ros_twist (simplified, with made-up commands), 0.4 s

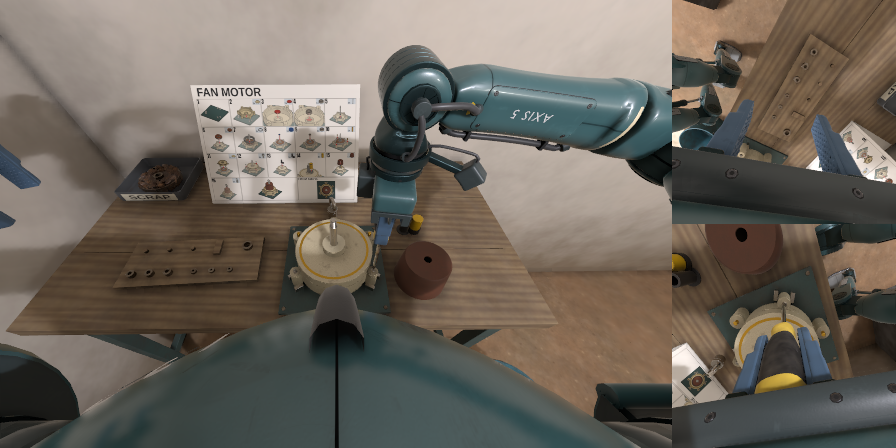R 349 -74 193, -1 0 -100, -99 15 1, 29. L 311 390 298, 1 0 -100, 94 34 1, 62. Base. Head 0 50. Camera 106 0 493, 64 0 -77, 0 -100 0

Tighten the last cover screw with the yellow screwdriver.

right_twist: {linear: {x: -0.005, y: -0.002, z: 0.000}, angular: {x: 0.02, y: 0.01, z: 2.17}}
right_gripper: {position: 0.000}
left_twist: {linear: {x: 0.000, y: 0.000, z: 0.000}, angular: {x: 0.00, y: 0.00, z: 0.00}}
left_gripper: {position: 0.062}
cmd_vel: {linear: {x: 0.000, y: 0.000}, angular: {z: 0.000}}
head: {pan: 0.00, tilt: 0.00}
